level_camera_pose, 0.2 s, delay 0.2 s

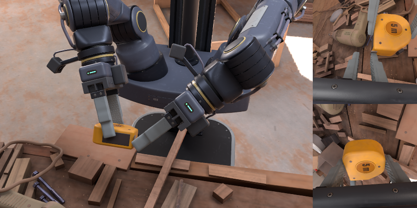R -72 475 524, 24 77 -59, 15 57 81, 70. L -18 455 469, -78 57 -26, 15 56 81, 20. Camera 1408, 1 62 78, 100 -2 0
R482619381524577441515557581070 L496614367422557474515556581020

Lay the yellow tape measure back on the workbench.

R483619381524578442518556581060 L499614367422557475515556581020
